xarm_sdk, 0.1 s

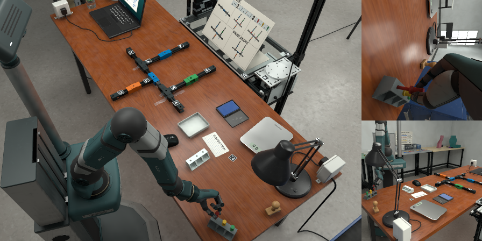R 492 -195 81, 25 -65 -72, 94 35 0, 0, tips 15 36 124, 16 58 125, 6 44 71. Base. Camera 237 -612 1277, 16 59 -79, 97 -25 0
arm.set_servo_cartesian([492.0, -195.3, 80.9, 179.8, 44.0, 110.6])
arm.set_gripper_position(0)
arm.move_thumb(15.3, 36.0, 124.1)
arm.move_index(16.2, 57.9, 125.1)
arm.move_middle(6.4, 43.9, 71.1)
base.move(0.0, 0.0, 0.0)

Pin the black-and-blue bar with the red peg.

arm.set_servo_cartesian([496.7, -180.2, 110.0, 179.7, 44.0, 112.6])
arm.set_gripper_position(5)
arm.move_thumb(16.3, 43.9, 121.6)
arm.move_index(17.0, 50.9, 122.6)
arm.move_middle(6.4, 43.8, 68.9)
base.move(-0.2, 0.0, 0.0)
